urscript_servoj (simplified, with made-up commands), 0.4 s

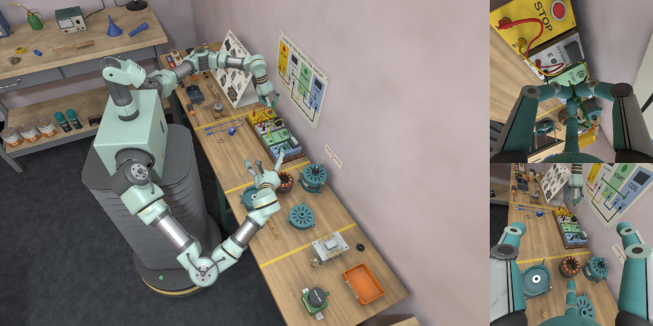R joints 46 43 -34 107 -94 72 -143, 503 -85 302, 15 93 -34, 97 -20 -11, 142, tips 0 -82 147, 71 41 147, -71 41 147. L joints 71 61 -69 84 -119 85 24, 582 401 175, 31 -21 -93, 85 49 17, 7, tips 0 15 133, 5 -3 134, -12 -6 133. Torso joints 417. Base. Camera 370 -792 1220, 4 62 -78, 100 -7 0
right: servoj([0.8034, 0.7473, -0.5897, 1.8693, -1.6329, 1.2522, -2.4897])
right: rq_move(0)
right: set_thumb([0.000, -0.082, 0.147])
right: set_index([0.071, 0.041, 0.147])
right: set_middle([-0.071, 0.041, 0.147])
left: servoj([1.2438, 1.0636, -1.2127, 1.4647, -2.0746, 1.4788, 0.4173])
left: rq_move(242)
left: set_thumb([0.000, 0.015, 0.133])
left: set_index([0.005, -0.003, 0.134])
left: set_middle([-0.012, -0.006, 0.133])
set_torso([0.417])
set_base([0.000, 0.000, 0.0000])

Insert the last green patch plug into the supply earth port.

right: servoj([0.8031, 0.7477, -0.5894, 1.8701, -1.6327, 1.2521, -2.4894])
left: servoj([1.0479, 1.0476, -1.1957, 1.4223, -2.0549, 1.2637, 0.4469])
left: rq_move(255)
left: set_thumb([0.000, 0.003, 0.123])
left: set_index([-0.001, 0.000, 0.130])
left: set_middle([0.000, 0.006, 0.119])
set_base([0.000, 0.000, 0.0003])
